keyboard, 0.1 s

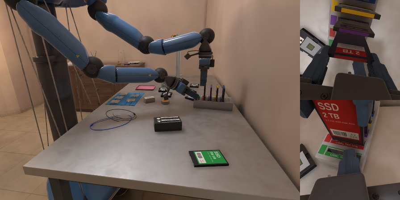R 233 286 885, 84 54 9, 10 1 -99, 0. L 273 213 896, 0 100 0, -33 0 -94, 69. Base. Camera 349, -1 32 95, 100 3 0

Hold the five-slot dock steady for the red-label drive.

L> f3 x9
